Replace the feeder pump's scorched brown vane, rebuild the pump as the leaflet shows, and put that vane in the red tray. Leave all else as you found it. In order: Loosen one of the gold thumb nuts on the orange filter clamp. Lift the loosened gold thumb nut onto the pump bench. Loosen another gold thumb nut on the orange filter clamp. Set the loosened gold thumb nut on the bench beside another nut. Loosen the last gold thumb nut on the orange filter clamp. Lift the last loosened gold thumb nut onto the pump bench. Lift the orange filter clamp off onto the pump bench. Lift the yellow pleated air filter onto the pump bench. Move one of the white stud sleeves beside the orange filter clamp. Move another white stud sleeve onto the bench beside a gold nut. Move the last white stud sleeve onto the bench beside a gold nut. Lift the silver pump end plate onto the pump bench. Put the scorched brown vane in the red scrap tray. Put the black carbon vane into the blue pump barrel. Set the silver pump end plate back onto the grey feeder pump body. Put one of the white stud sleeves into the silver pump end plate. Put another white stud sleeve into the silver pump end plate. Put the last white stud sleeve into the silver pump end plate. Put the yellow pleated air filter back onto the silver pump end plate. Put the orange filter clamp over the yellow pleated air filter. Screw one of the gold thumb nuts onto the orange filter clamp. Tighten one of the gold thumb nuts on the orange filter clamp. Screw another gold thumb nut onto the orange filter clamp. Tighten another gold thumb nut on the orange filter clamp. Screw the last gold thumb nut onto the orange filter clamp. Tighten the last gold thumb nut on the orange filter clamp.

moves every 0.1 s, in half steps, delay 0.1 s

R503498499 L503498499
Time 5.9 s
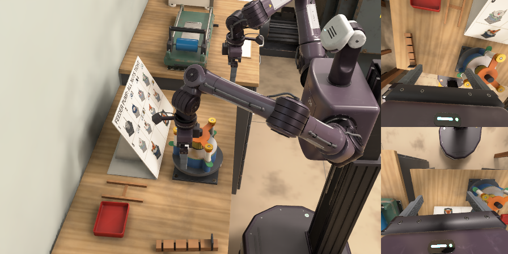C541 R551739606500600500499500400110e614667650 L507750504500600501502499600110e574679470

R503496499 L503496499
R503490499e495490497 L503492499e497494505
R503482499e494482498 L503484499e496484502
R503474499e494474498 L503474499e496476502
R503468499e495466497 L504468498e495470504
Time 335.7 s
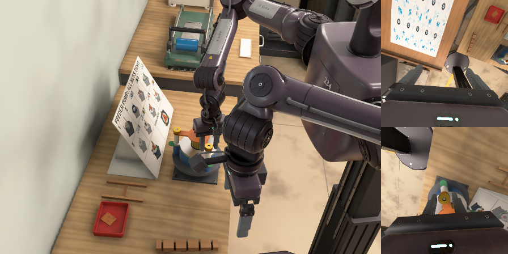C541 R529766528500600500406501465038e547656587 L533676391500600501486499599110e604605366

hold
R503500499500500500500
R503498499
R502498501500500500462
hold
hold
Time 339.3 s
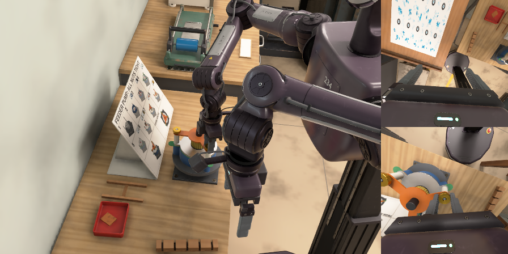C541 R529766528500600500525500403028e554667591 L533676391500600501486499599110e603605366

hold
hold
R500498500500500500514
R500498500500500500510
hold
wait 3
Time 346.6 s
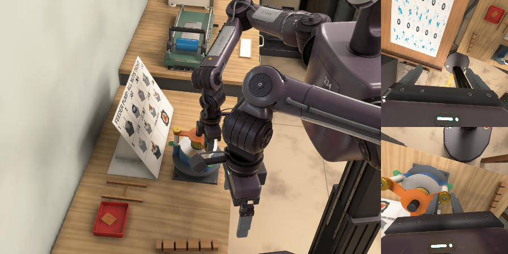C541 R528766528500600500522500402029e554668591 L533676391500600501486499599110e604605366

hold
R503500499500502500500
R503500499500502500540
R503500499500502500540
R503500499500502500540
R503500499500502500540
R503500499500502500540
R502498501500500500534
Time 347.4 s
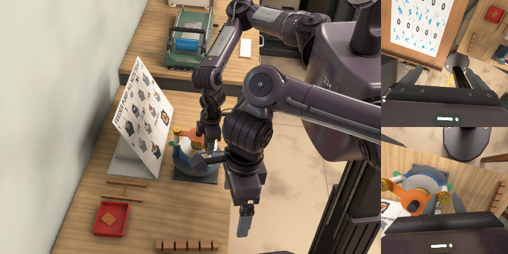C541 R529766528500600500521500402046e554668591 L533676391500600501486499599110e604605366

hold
hold
hold
hold
R503490499
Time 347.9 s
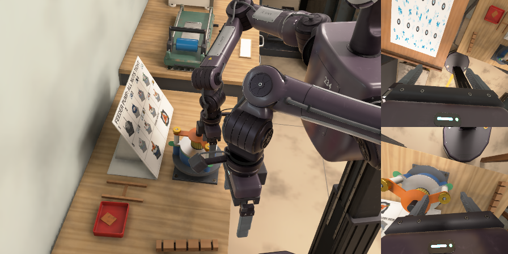C541 R529766528500600500521500402080e554668591 L533676391500600501486499599110e604605366

R503476499
R503464495499496502500e496480499
R503458485500488500500e487484494
R503456463500468500500e469486477
R505456438500442500500e445472456
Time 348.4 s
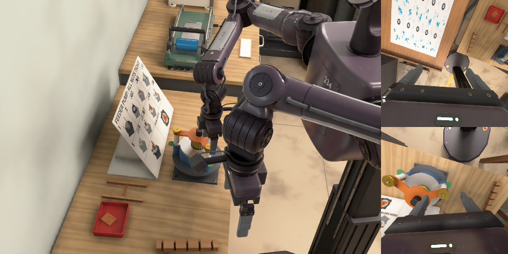C541 R529759527500600500525500403080e553665591 L533676391500600501486499599110e604605366

R506458425500424500500e429448436
R507462421500416500500e431442427
R506468425500420500500e440450424
R508474431500426500500e452468427
R506480444500442500500e465482443
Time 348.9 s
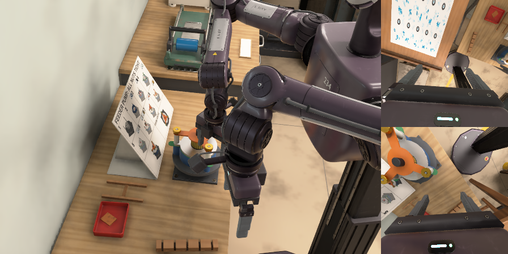C541 R530749507500600500581500441080e537653575 L533676391500600501486499599110e604605366

R505486463500466500500
R503494481500484500500
hold
hold
hold
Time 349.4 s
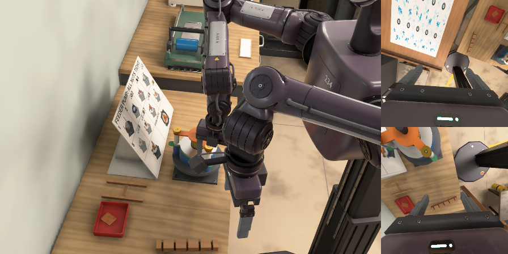C541 R530746497500600501595500469080e531650565 L533676391500600501486499599110e604604365

R503498502
hold
hold
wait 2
R502500504
hold
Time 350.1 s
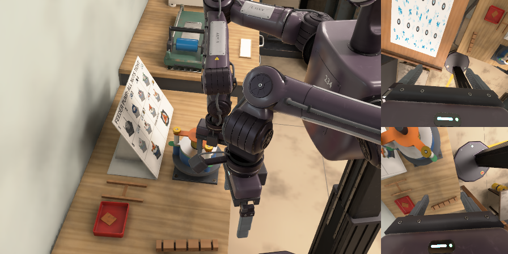C541 R530746497500600500595500469080e531650566 L533676391500600501486499599110e604604365

hold
hold
hold
R501498503
hold
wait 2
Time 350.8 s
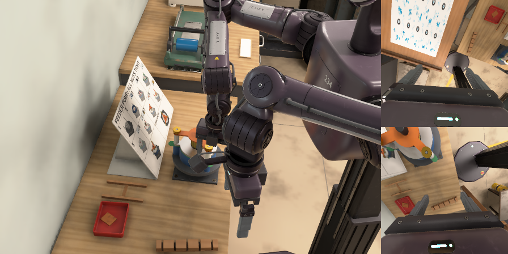C541 R530746498500600500595500469080e532650566 L533676391500600501486499599110e604604365

hold
hold
hold
hold
hold
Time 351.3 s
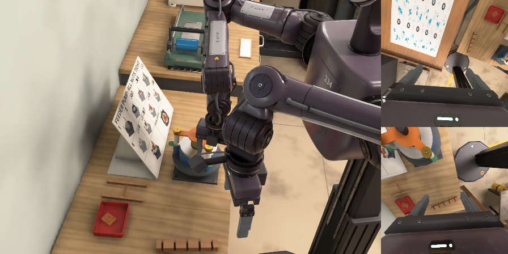C541 R530746498500600500595500469080e532650566 L533676391500600501486499599110e604604365

hold
hold
hold
hold
hold
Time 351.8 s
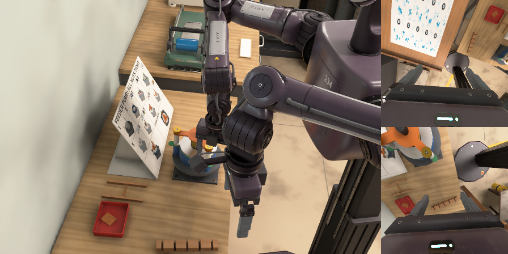C541 R530746498500600500595500469080e532650566 L533676391500600501486499599110e604604365

done
